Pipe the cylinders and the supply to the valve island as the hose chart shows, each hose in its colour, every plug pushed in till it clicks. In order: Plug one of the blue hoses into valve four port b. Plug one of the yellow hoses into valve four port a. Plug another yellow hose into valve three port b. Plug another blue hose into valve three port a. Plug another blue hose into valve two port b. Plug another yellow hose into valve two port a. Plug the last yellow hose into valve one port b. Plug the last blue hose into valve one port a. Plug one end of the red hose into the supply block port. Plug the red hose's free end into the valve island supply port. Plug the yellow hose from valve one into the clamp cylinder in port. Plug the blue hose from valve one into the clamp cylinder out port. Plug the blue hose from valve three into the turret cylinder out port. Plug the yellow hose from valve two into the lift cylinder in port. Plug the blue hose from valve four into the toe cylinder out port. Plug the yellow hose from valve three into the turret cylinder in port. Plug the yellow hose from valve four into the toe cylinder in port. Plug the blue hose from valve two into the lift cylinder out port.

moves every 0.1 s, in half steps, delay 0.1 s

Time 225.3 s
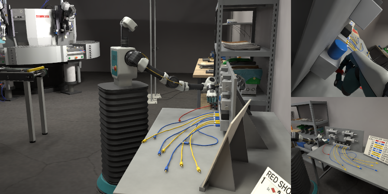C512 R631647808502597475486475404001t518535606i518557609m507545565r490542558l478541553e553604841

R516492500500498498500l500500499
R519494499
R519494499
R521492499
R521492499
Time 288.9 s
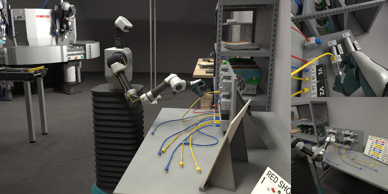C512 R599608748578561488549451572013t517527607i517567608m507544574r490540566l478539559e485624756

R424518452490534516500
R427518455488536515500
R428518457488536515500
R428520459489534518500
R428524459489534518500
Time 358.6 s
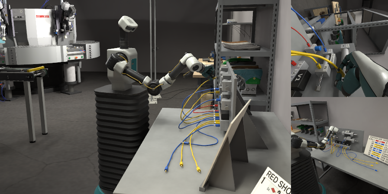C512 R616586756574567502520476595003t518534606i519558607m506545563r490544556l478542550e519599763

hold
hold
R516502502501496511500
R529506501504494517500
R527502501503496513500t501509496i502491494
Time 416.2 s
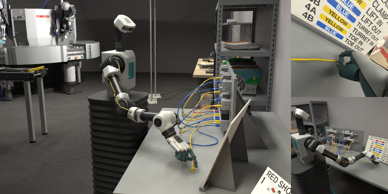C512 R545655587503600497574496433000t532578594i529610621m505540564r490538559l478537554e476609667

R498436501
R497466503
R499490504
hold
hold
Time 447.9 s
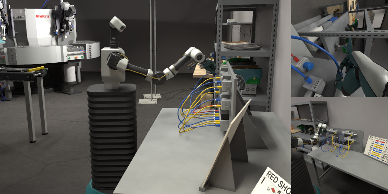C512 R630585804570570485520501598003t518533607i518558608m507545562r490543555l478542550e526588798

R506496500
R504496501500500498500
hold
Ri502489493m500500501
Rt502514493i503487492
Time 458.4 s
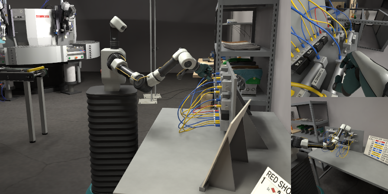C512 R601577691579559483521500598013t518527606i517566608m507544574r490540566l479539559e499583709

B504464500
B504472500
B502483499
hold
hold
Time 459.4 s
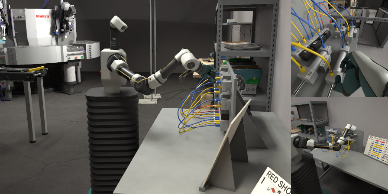C512 R602577679579559483521500598013t518527606i517566608m507544574r490540566l479539559e501583697

hold
hold
hold
R512510501
R525524498
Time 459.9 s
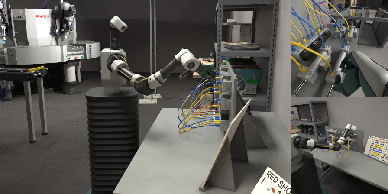C512 R603577678579559483521500598013t518527606i517566608m507544574r490540566l479539559e502583698

R527530501
R516524502
R506516501
R498510501
hold
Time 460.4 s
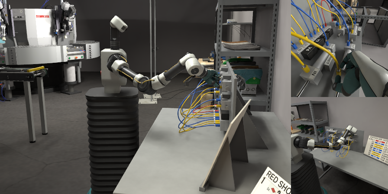C512 R608584678579559483521500598013t518527606i517566608m507544574r490540566l479539559e505583701

hold
hold
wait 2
R497496503t500505500i501495500
hold
Ri501495500
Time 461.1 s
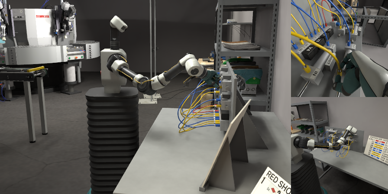C512 R608584678579559483521500598009t518530606i518564608m507544574r490540566l479539559e505584700

Ri501495500
Ri500495500
Rt500502500i500495500
Rt500502499i500496498
Rt501511494i502490493m500500498r500501498l500500498
Rt502518490i504484488m500500497r500500497
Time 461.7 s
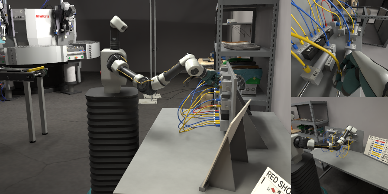C512 R608584678579559483521500598003t518533606i518558608m507544573r490540565l479539559e505584701

Rt502519489i504482487m500500497l501500497
Rt502521488i504480486m500500497r500500497
Rm500500497r500500497l501501498
Ri504479486m500500497l500501498
Ri504479485m500500497r500500497l500500498
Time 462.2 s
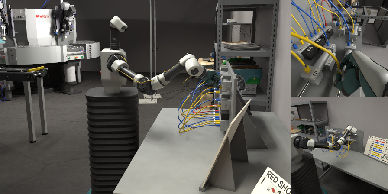C512 R608584678579559483521500598002t518534606i519558609m507544568r490540561l479540555e505584700

Rm500500497l500500498
hold
Rm500500497r500501498l500501498
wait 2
Rm500501499r500501499l500501499
hold
R500498502
Rr500501499
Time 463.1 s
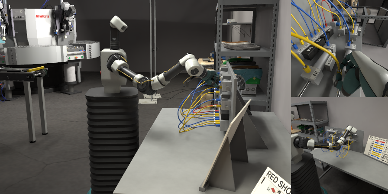C512 R608584678579559483521500598003t518534606i519558609m507545563r490542557l478542551e505584700

hold
hold
R501498502
R506498501
R508498502
R510498501
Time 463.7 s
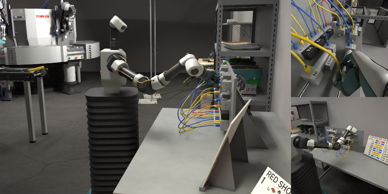C512 R608584678579559483520500598003t518534606i519558609m507545563r490542556l478542551e505584701

R513498499
R513498499
R515498500
hold
hold
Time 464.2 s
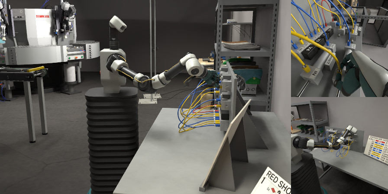C512 R608584678579559483520500598003t518534606i519558608m507545563r490542556l478542551e507582702

hold
hold
R516500500
R519500499
R519500499
R519500499
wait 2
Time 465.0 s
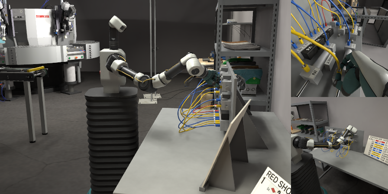C512 R609584678579559483520501598003t519534606i519558608m507545563r490542556l478542551e508581703

hold
R506500501t501516491i503484490
R499500504t500506497i501494497
R497500503t500499500i500501500
Rt500496500i500503500
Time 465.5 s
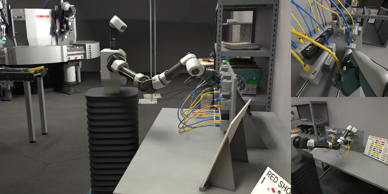C512 R609584678579559483521501598003t519534606i519558608m507545563r490542556l478542551e507583702

Rt500494501i499505500
Rt499492501i499509500m500499505r500500503l501498502
Rt499497500i499506500m500498507r500499504l500499503
Rt499500500m500498507r500500505l500498506
R493496502m500500506r500500504l500499504
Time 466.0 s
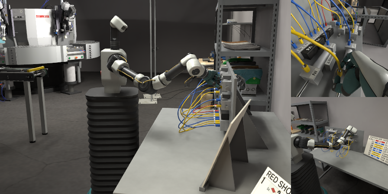C512 R609584678579559483521500598013t518526606i518567608m507543569r490542560l478540554e506583701

R493496502t499501500r500500503
Rm499501503l501500502
R495494503r500500502
Rm500500501
Rl500500502
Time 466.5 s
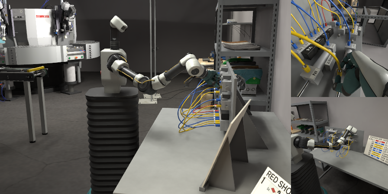C512 R608584678579559483521500598013t517528606i517567608m506543574r490542564l479539558e505583701

R493492502504504501500r500499501
R483480504513516505500
R476472506521526507500r500499501
R473470508523528508500r500499501
R476472504524528510500
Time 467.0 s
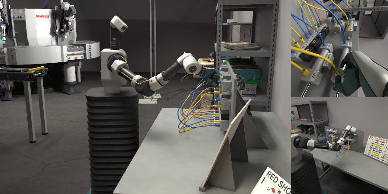C512 R605581678574564480533491594013t517528606i517567608m506543574r490541565l479539560e502585699

R479474503524528510500
R479476503523530508500
R479476503523530508500
R479476503524528510500
R479476501525528508500
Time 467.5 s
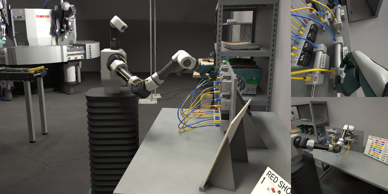C512 R599576678562575476558477578013t517528606i517567608m506543574r490540566l479539560e496586695

R479478501523528508500
R480480499523528508500
R482482499524530510500
R482482499524530510500
R480480499525528508500
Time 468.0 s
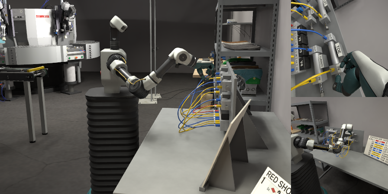C512 R594572677549584479578468554013t517528606i517567608m506543574r490540566l479539560e493586693

R478482498523528508500
R478484497523528508500
R480486497525528508500
R481490495525528508500
R479492493523528508500
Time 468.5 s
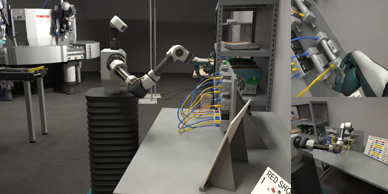C512 R589569676538592488591465524013t517528606i517567608m506543574r490540566l479539560e491585691

R480498491523528508500
R482504491525528508500
R485510492525530508500
R488512491523530508500
R492514492523528508500
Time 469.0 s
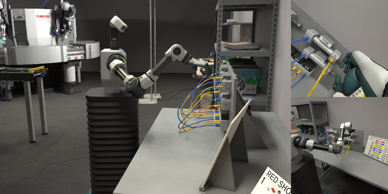C512 R584571674529596501595471489013t517528606i517567608m506543574r490540566l479539560e488584690

R493514494525528508500
R495516495525528506500
R495516495523528506500
R495518495523528508500
R499516498525528508500
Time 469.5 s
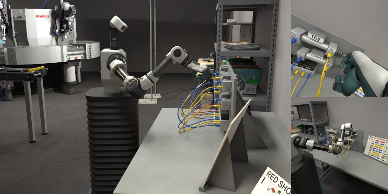C512 R583576672525596514591482462013t517528606i517567608m506543574r490540566l479539560e488585690

R499516498525528506500
R499516498523528506500
R499518496523530506500
R499518496523530506500
R499518498525528506500
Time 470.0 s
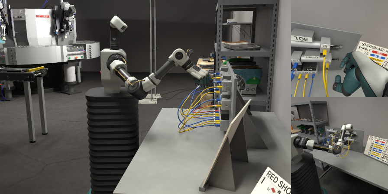C512 R583581671525592529578498438013t517528606i517567608m506543574r490540566l479539560e491587693

R500516498525528506500
R500516498525528506500
R502518499523528506500
R500518498523528506500
R502518499523528506500
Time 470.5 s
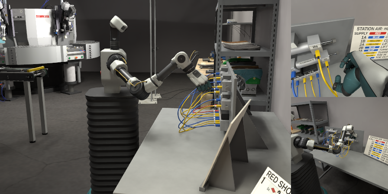C512 R584587670529586543559519422013t517528606i517567608m506543574r490540566l479539560e494589695

R502518499523530506500
R502518500523530506500
R502518499525528506500
R504520499526528504500
R506520500524528504500
